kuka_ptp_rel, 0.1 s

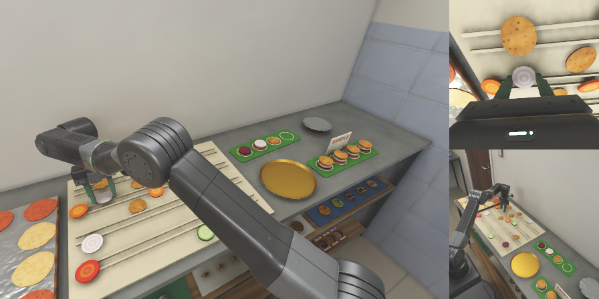R joints -34 69 29 6 92 34, 661 358 30, -19 0 -98, 0 -100 0, 50. Torso joints 411. Base. Camera 46 276 601, 69 -41 -60, -49 -87 3

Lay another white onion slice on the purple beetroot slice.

PTP_REL {A1 0.20, A2 -0.60, A3 -0.07, A4 -0.03, A5 0.68, A6 -0.13}
GRIP(48.2)
